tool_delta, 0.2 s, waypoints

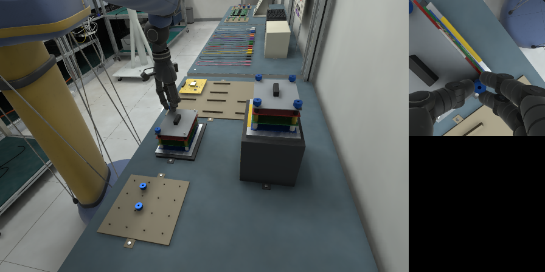R -158 432 743, 0 100 1, -55 0 84, 5, tips 0 -15 176, 15 13 177, -15 13 178. Base. Camera 538, -4 62 78, 100 7 0

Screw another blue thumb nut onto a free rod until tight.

R501501499500500548495t500509496i500495498m500493497 B500500500
